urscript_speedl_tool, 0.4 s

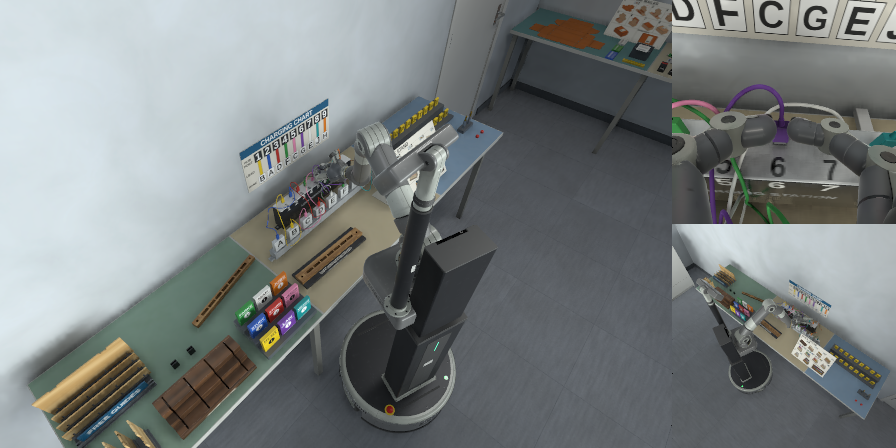R -82 1280 1433, -69 42 59, 65 -1 76, 8, tips 0 -18 159, 30 126 156, 0 13 161, -30 126 156. Base. Camera 1442, 0 76 65, 100 0 0

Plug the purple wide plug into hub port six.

speedl(in_tool([-0.002, -0.004, 0.003, -0.03, -0.57, 0.01]), a=5)
rq_move(255)
set_thumb([0.000, 0.003, 0.001])
set_index([0.000, -0.023, 0.019])
set_middle([0.000, 0.001, 0.001])
set_ring([0.000, -0.022, 0.019])
set_base([0.000, 0.000, 0.000])
